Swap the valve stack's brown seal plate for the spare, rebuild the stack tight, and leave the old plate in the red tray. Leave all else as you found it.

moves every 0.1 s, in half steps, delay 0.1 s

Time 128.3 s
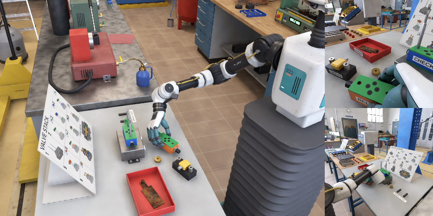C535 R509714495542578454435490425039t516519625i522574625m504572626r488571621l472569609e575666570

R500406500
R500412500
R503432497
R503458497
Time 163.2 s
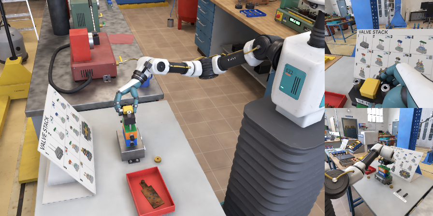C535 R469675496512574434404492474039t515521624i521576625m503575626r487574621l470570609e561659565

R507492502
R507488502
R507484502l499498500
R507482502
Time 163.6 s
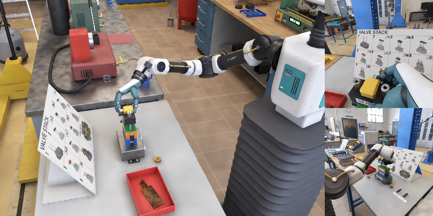C535 R469675496512574433404492474039t515521624i521576625m503575626r487574621l472572609e561659565

R504484499
R503486497t507551474l502501500
hold
Rl499502500
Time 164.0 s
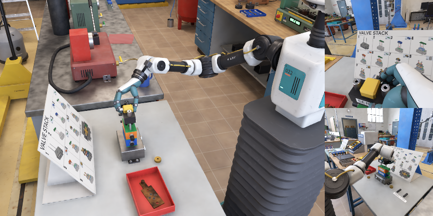C535 R469674496512574433404492474039t515521624i521576625m503575626r487574621l471570609e561659565

Rl498499500
hold
Rl502500500
R504494499
R504496499
R504500499l499500500
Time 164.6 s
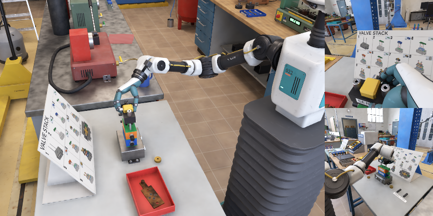C535 R469674496512574433404493474039t515521624i521576625m503575626r487574621l472571609e561659565

R504502499l498498500
R504502499
R504502499l502501500
R504500499
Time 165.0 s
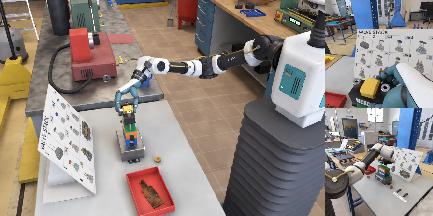C535 R469675496512574434404493474039t515521624i521576625m503575626r487574621l470570609e561660564

hold
Rl498499500
Rl498497500
hold
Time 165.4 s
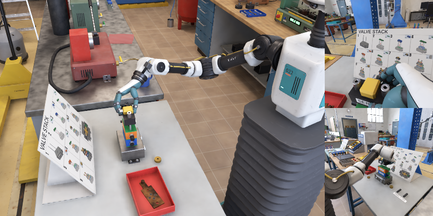C535 R469676496512574434404493474039t515521624i521576625m503575626r487574621l470571609e561660564

Rl502501500
R504494499496496501500
R504496500494494502500
R504498500494494502500m502476491l498501500
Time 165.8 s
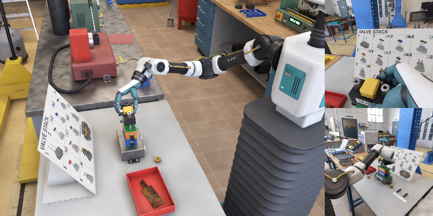C535 R469676496513573433404492472039t516521624i521576625m503574626r487574621l472571609e561659564

R504500499l498498500
R504498499t505551474i500478494l501499500
R504496499
hold
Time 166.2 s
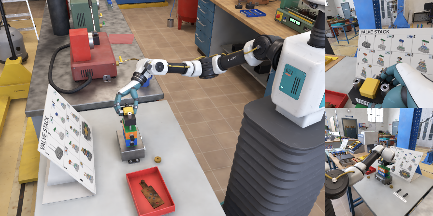C535 R469677496514572432405491471039t516521624i521576625m504574626r487574621l472571609e561660564

Rt506552474l499501500
hold
R504504499
R504526499t505552474l502500500
R504538499
R502534499
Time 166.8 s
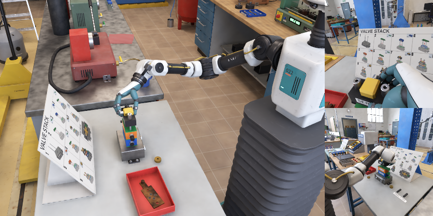C535 R469680496513572432405491471039t516521624i521576625m504574626r487574621l471571610e562662563

R502518499l498498500
hold
R504496499
Rl502501500
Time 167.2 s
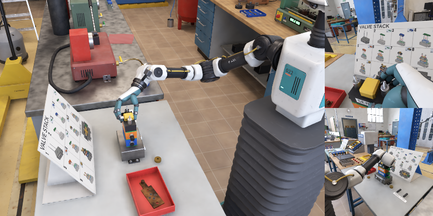C535 R469685496513572432405491471039t516521624i521576625m504574626r487574621l470570610e562663562

hold
R503498497t503541483i500484496m500482494r501494499
Rt500515497i500494499m500493499r500498500l499499500
Rt500499500i500501500m500501500r500501500l499500500
Rt500497500i500503500m500503500r500503500l498502500
Rt500496499i500505500m500505500r500505500l499505500
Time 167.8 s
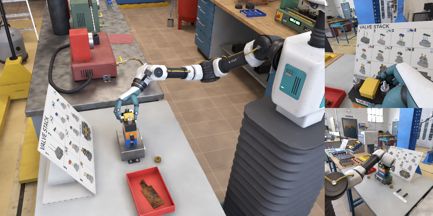C535 R469685496513572432405491472043t516519625i521577625m504576626r488575621l471571610e562663562

R504498499t500483499i500517500m500516499r500517500l500519499
Ri500521499m500514499r500514500l501515500
Rt500490500i500520498m500507499r500507500l502510500
Rt500499500i500503499l503501500
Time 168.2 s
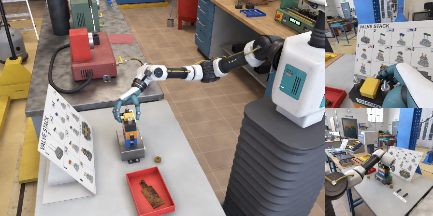C535 R469685496514572432405491471074t516504624i521595625m504590625r488590621l470588609e562663562

Rt499503501i500492501m500497500l502502499
R503494501i500488501l501502499
R500484511
R498470522t500501500
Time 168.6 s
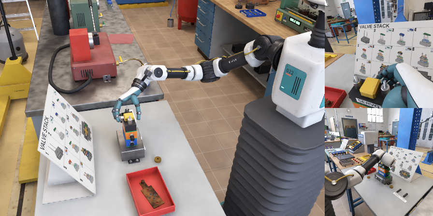C535 R469685496514572432405491471068t515506625i521590625m504588625r488588621l472589609e562662563

R494456541
R493452550503500501500
R495464553511502502500
R497482548520502503500
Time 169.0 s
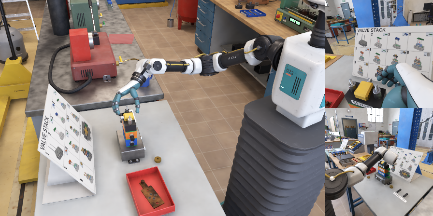C535 R468678504513573433405491472066t515506625i521588625m504587625r488588621l472590609e561654570

R500504540531502503500
R500518539536502504500
R501526536537502503500
R501530536538504505500
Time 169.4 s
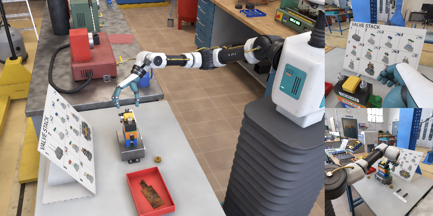C535 R467679513510585448404494472066t515506625i521588625m504587625r488588621l472590609e561652571

R501532532540504504500
R502538529540502504500
R505550526538502505500
R505568526539502507500
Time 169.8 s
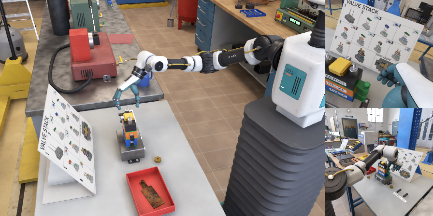C535 R467687520507595470404499473066t515506625i521588625m504587625r488588621l472590609e562658567

R508582521538500509500
R510586515536500510500
R510572509527500509500
R508554505520500507500
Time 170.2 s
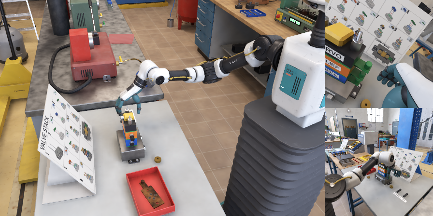C535 R468702525502600493404500473066t515506625i521588625m504587625r488588621l472590609e566669559

R505528502512500504500
hold
hold
hold
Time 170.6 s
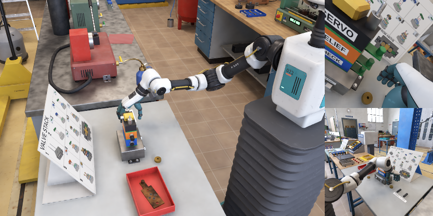C535 R468708526500600500404500473066t515506625i521588625m504587625r488588621l472590609e568671557

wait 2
Rt500498500i500502501m500501500r500499500
Rt500492500i501508501m501506500r500484496l501493502
Rt500486499i502513500m501513500r501464481l504470498
Rt500484498i502512499m502516500r502456458l507449477
Rt500488498i502510498m502513500r502470453l506457454
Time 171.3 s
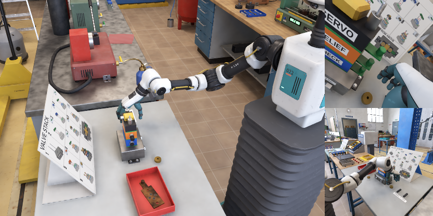C535 R468708526500600500404500473085t515497624i522598626m505596626r488562611l475571610e568671557

Rr501488467l502479456
Rr501498487l499500474
Rm500501500r500500497l500502491
Rr500500498l500501497
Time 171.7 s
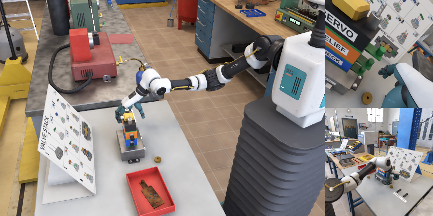C535 R468708526500600500404500473096t515488623i524605624m507606626r490540570l478539563e568671557

Rr500500496l501500497
Rr500500498
Rr500500498
hold
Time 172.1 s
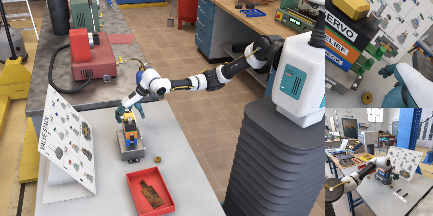C535 R468708526500600500404500473096t515488623i524605624m507606626r490541567l479539559e568671557

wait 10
R501508497t500516502i500485502m500490500
R501520497t500518502i500484502m500488500
R499530498i500486501m500489500
R499530498t500511500i500491500m500489500
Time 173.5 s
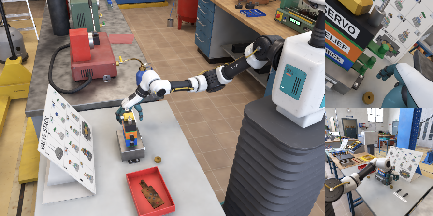C535 R468712525500600500404500473074t515504625i524590626m506595626r490540567l479539559e568673555

R499528498t500511500i500491500m500488500
R501524497t500512500i500490500m500488500
R502520499t500504500i500491500m500488500
R502518499t500502500i500496500m500495500
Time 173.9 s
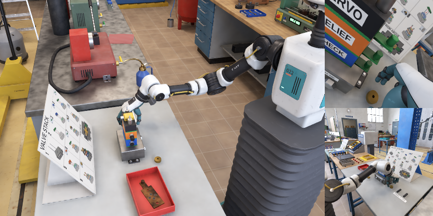C535 R468717525500600500404500473050t515515625i524579626m506581626r490541567l479539559e569675553

R502516499t500502500i500497500m500495500
R502516499t500505499i500496499m500498499r500500499
R502514499t500502500i500499500m500498500
R504514499t501506499i500496499m500496499
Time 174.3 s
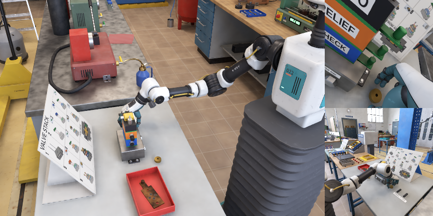C535 R468721525500600500404500473043t515518624i524575625m506577625r490540566l479539559e569676551

Rt500499500i500501500m500499500
hold
Rm500502500
Rt500498500
Rt500498500
hold
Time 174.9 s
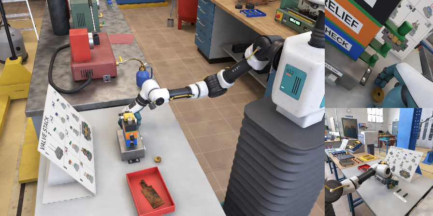C535 R468722525500600500404500473045t515516624i524576625m506577625r490540566l479539559e569676551

hold
R500498500i500501500
Rt500501500
Rt500501500
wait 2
Rt500512500i500488500m500489500
hold
Rt500508500i500492500m500492500
Rt500505499
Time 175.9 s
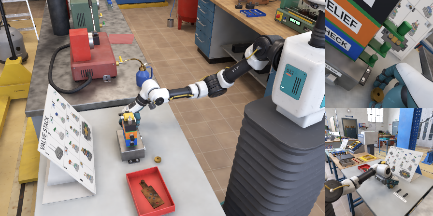C535 R468722526500600500404500473026t515525624i524566625m506567625r490540566l479539559e569676551

Rt500508498i499498499m500497499r500500497l500500498
Rl501500497
Rt500507499i499496499m500496499r500500497
Rr500500497l501501497
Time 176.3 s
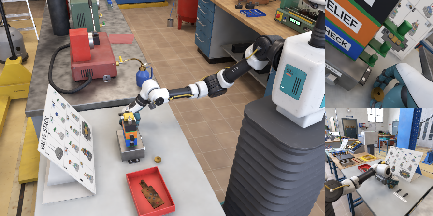C535 R468722526500600500404500473024t515527624i523565625m506567625r490540563l479539557e569676551

R501490497m500495499r500500497
R502478499l500500498
R502458499t500507498r500500497l500500498
R502434499
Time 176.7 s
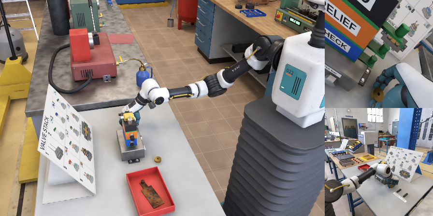C535 R468719526500600500404500473024t515527624i523565625m507567625r490540560l479540554e569675552

R501412497
R502394499r500501498l500501498
R502384499
R502378499
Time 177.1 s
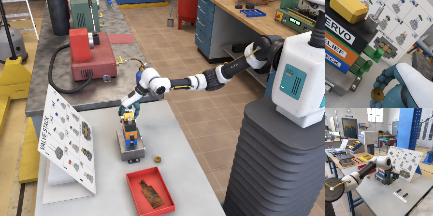C535 R468702526500600500404500473023t515527624i523565625m507567625r490541558l479541552e566669559

R502378499r500501499l500501499
R502378499
R503380490
R502384476i500498500m499495498r499501499
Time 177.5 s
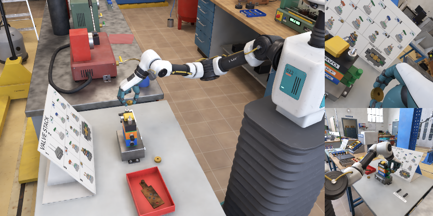C535 R468680525500600500404500473023t515527624i523565625m507567625r490542557l478542551e560659564

R502402448
R501432418
R501460397
R501480390
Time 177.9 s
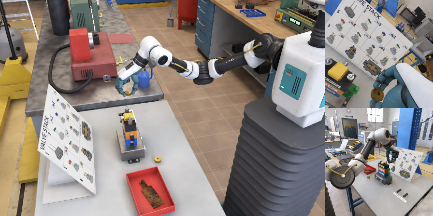C535 R468666513500600499404500473023t515528624i523565625m506567625r490542556l478542551e551663546

R502496409
R503514441
R503518473
R503512492
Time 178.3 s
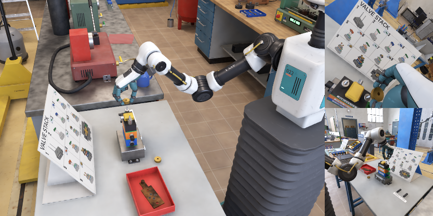C535 R468667500500600500404500473023t515528624i523565625m506567625r490542556l478542551e550668529

hold
hold
hold
hold
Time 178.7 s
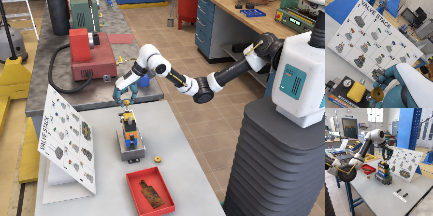C535 R468668500500600500404500473023t515528624i523565625m506567625r490542556l478542551e550669528

R504504499
R504510499
R504516499
R504512499
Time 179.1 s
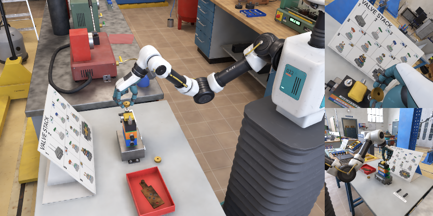C535 R468670500500600500404500473023t515528624i523565625m506567625r490542556l478542551e551670528

hold
hold
R502496499
hold
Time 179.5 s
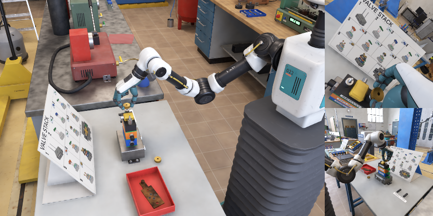C535 R468671500500600500404500473023t515527624i523565625m506567625r490542556l478542551e551670529

hold
R502500499t499507499r500501499
R504504499
R504506499
R503506497
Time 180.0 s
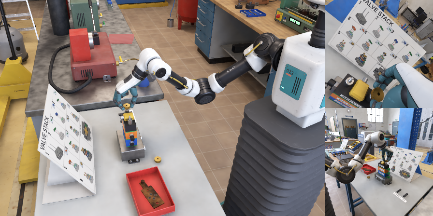C535 R468673500500600500404500473023t514527624i523565625m506567625r490543556l478542551e552671529

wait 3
R502498499t500504499m500498499
Rt501500500i500501500m500499500
Rt500498500i500502500m500502500
Rt500496500i500505500m500504500
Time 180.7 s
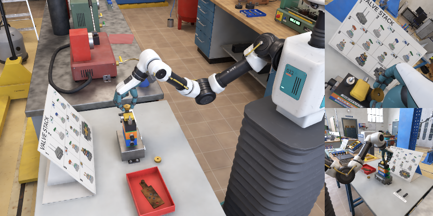C535 R468673500500600500404500473025t514526624i523565625m506567625r490543556l478542551e552671529

Rt500495500i500507500m500507500r500499502l500499501
Rm500505500r501497503l501497503
Rt501498500m501502500r500499505l501498505
Rr500499504
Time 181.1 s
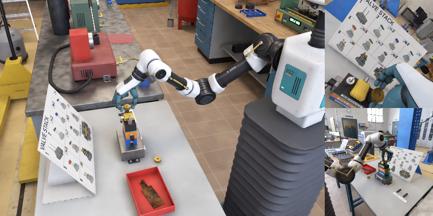C535 R468673500500600500404500473036t514521624i523572625m506573625r490541558l478540553e552671529

R499496509r499501505l500500503
R494494528r500499505l500501503
R479494536l500500503
R464496522r500499503
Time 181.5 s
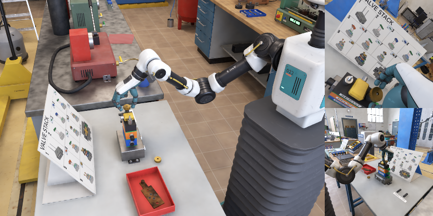C535 R467673503500600500404500473036t515521624i523572625m507572625r490541564l478540557e552669533

R469496480
R496496429l500500501
R540496414
R578496440t509504500l501500501
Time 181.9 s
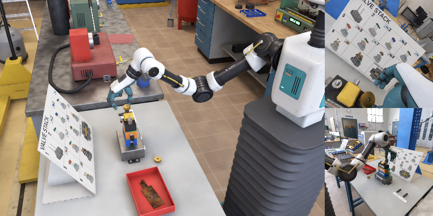C535 R463673499500600501404500473043t502514623i523572625m507572625r490540566l478539559e550670523

R577496490t516513500
R540496543t504505500
R502498572t500501500
R483498584
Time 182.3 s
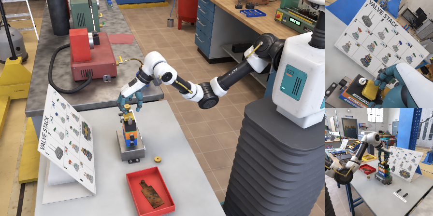C535 R473673497499600499404499472037t517522624i523572625m508577626r490540566l479539560e555673532

R467500566m497491499
R443498524m498491498
R446496459i499494499m500498500
R477496406i500499500
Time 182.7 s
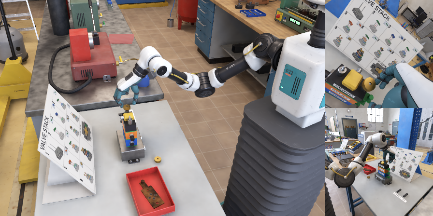C535 R464673507500600499404500473035t515522624i523573625m506571625r490540566l479539560e550668533

R531496402m501502500
R575496439m500501500
R574496493t513512500
R541498546t503504500
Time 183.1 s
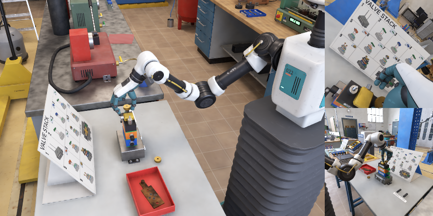C535 R470673493500600500404500473038t514520624i523572625m506572625r490540566l479539560e554674523

R502496574t500501500
R483498584
R467500564m497490498
R442500522i498492499m499491498
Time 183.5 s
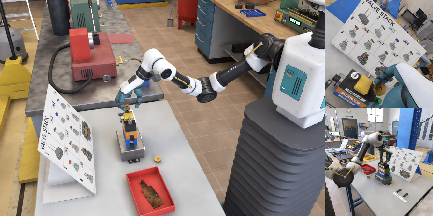C535 R470673504499600500404499472041t515522624i525581626m507575626r490540566l479539560e554669540

R444496459i499493499m500498500
R477494406i500499500
R531496402m500502500
R576496441m500501500
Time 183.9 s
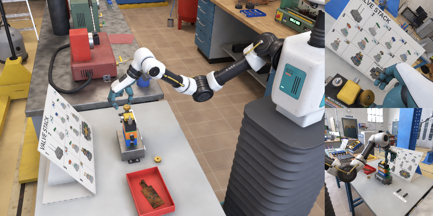C535 R463674499501600500404501473043t503514623i524572625m506571625r490540566l479539560e550670523

R575496495t514513501
R540498545t504504500
R502496572t500501500
R483498584
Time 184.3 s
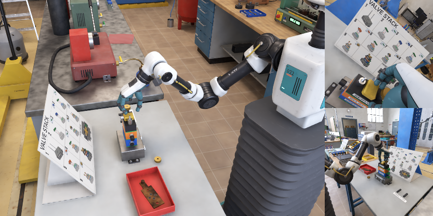C535 R473673497499600499404499472038t517522625i524572625m508578626r490540566l479539560e555673532

R467500566m498490498
R442500522i498493499m499491498
R444496459t500499500i498493499m500498500
R477494406i500499500m500501501
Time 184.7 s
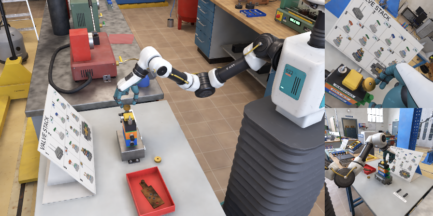C535 R464674507500600499404500473035t515522624i524573625m506571625r490540566l479539560e550668532

R532496404m500502501
R577496439t507504500m500501500
R577496494t513513500
R541498546t503504500
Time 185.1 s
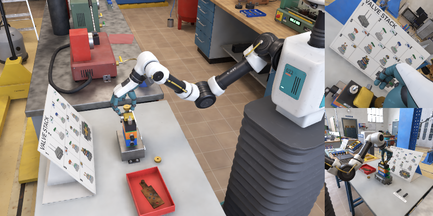C535 R470673493500600500404500473038t514519624i524572626m506572625r490540566l479539560e554674523

R506496560
Rt499499500
R500500522m497490498
Rm498487498
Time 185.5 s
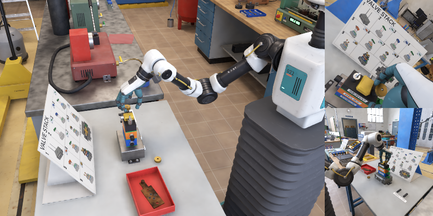C535 R472673500499600499404499472041t516521624i525574626m507582627r490540566l479539560e555672533

Rm499486497
Ri498495499m500485497
R508498510m500484496
R500498534i498494499m500482496
